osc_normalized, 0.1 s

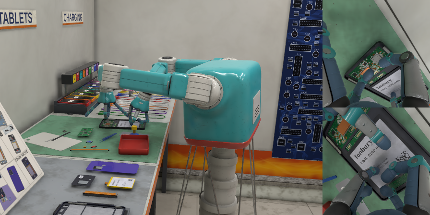R 408 52 820, 35 13 -93, -87 -31 -37, 6, tips 0 -1 123, 19 0 91, 0 19 91, -19 0 91. L 538 51 825, -3 -1 -100, 36 -93 0, 17, tips 0 15 111, 96 0 109, 0 -16 111, -96 0 108. Base. Camera -283 1464 1303, 35 -90 -25, -93 -38 4

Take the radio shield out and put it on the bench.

[0.000, 0.000, 0.000, 0.000, 0.000, 0.000, 0.81, 0.000, 0.000, 0.000, 0.000, 0.000, 0.000, 0.000, 0.000, 0.000, 0.000, 0.000, 0.000, 0.000, 0.000, 0.000, 0.000, 0.000, 0.000, 0.72, 0.000, 0.000, 0.000, 0.000, 0.000, 0.000, 0.000, 0.000, 0.000, 0.000, 0.000, 0.000, 0.000, 0.000, 0.000]
